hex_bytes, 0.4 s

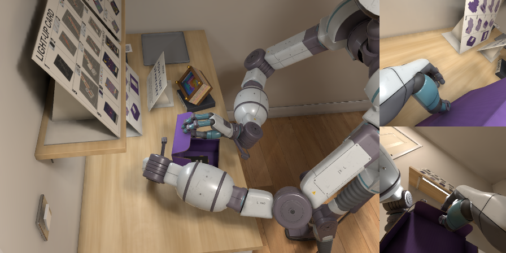R 1 1031 1002, -97 20 -12, -20 -98 -1, 0, tips 22 55 150, 30 73 152, 4 70 156. L -77 1207 987, 54 67 51, 84 -44 -32, 52, tips 21 -21 154, 29 -94 154, 6 -94 155. Base. Camera 2063, 1 71 71, 100 -1 0

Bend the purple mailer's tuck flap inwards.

8017078465A67F47DEFFF8008008007FC81680B80C7F27FA8008008008008008008D0800800800800800800800800800800800800
